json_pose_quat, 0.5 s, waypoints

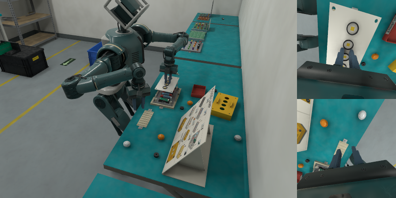R 272 -384 167, 1 0 -100, -79 -62 -1, 33. L 330 9 116, 0 -1 -100, 100 -1 0, 16. Base. Camera 588 -1199 826, -25 78 -57, 95 32 2
{"right": {"position": [0.272, -0.384, 0.167], "rotation": [0.003, -0.899, 0.439, -0.004], "gripper": 0.033}, "left": {"position": [0.330, 0.009, 0.116], "rotation": [0.003, 0.711, 0.703, -0.005], "gripper": 0.016}, "base": [0.000, 0.000, 0.000]}

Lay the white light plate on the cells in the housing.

{"right": {"position": [0.272, -0.384, 0.168], "rotation": [0.002, -0.899, 0.439, -0.003]}, "left": {"position": [0.330, -0.009, 0.099], "rotation": [0.005, 0.711, 0.703, -0.006], "gripper": 0.000}}
